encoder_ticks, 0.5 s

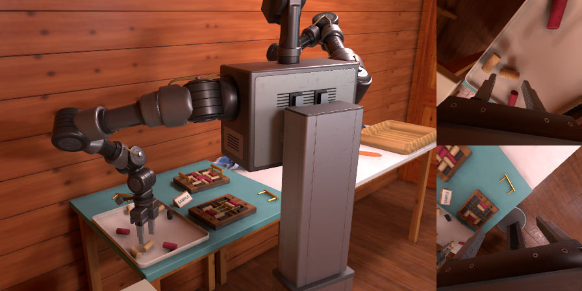R joints 120 26 -113 137 -65 12 -146, 380 -180 352, 0 0 -100, -27 -96 0, 110. L joints 70 62 -121 121 -49 -31 4, 298 386 58, 0 -1 -100, 70 -71 0, 55. Torso joints 915. Base. Camera -851 641 766, 86 -40 -32, -43 -90 -1
3414,2348,766,3607,1313,2186,381,110,2850,2752,667,3424,1489,1697,2099,55,915,0,0,2048

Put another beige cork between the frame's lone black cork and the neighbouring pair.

3414,2348,766,3607,1313,2187,381,110,2839,2748,667,3412,1500,1696,2088,55,915,0,0,2048
